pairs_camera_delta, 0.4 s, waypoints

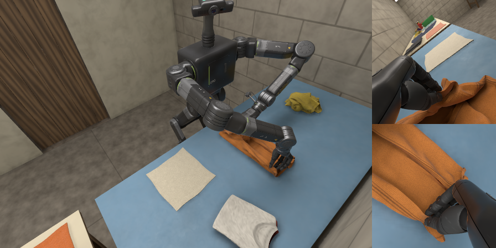R 426 201 993, -28 85 45, 77 -9 64, 0, tips 16 37 126, 22 52 126, 4 52 126, -13 47 121, -28 49 109. L 289 30 1117, -27 83 49, 77 -12 62, 0, tips 14 -39 125, 20 -52 126, 4 -51 126, -13 -47 122, -27 -48 109. Base. Camera 1712, -9 -72 -69

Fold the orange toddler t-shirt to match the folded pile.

R: position x=+7 y=-2 z=+6 rotation rx=-3.5 ry=-2.9 rz=+3.6 thumb thumb_x=+1 thumb_y=+23 thumb_z=-8 index index_x=-2 index_y=-12 index_z=-4 middle middle_x=+1 middle_y=-6 middle_z=-3 ring ring_x=+0 ring_y=+1 ring_z=+1 little little_x=+0 little_y=+0 little_z=+0 | L: position x=+30 y=-3 z=+24 rotation rx=-2.2 ry=+2.8 rz=+6.1 grip=+1 thumb thumb_x=+2 thumb_y=-20 thumb_z=-7 index index_x=+0 index_y=+13 index_z=-5 middle middle_x=+1 middle_y=+4 middle_z=-3 ring ring_x=+0 ring_y=+0 ring_z=+0 | base forward=+0 left=+0 turn_left=+0.0
